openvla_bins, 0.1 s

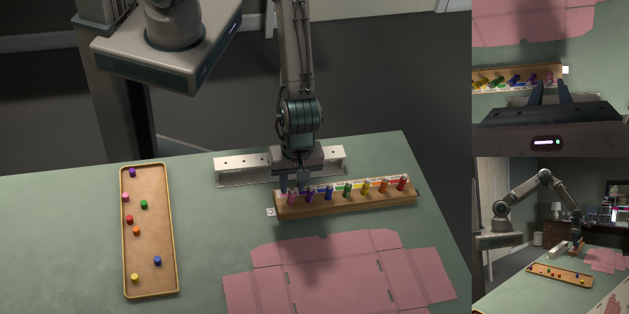R 125 65 1263, 0 65 76, -99 12 -10, 28. Base. Camera 1091, 0 -65 -76

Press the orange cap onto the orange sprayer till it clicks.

113 127 121 128 128 128 64 128 128 128
